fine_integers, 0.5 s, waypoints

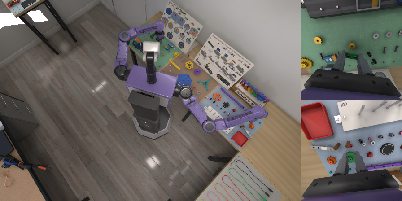R 82 -747 89, 0 1 -100, 48 88 0, 24. L 606 123 60, 2 0 -100, 72 70 1, 37. Base. Camera -390 -181 1374, 28 13 -95, 33 -94 -4
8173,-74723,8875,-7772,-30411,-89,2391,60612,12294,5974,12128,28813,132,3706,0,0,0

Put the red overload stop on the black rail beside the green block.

8270,-74653,8910,-7772,-30418,-77,2391,46417,14540,8142,8871,30212,-3,2771,17,-1,9
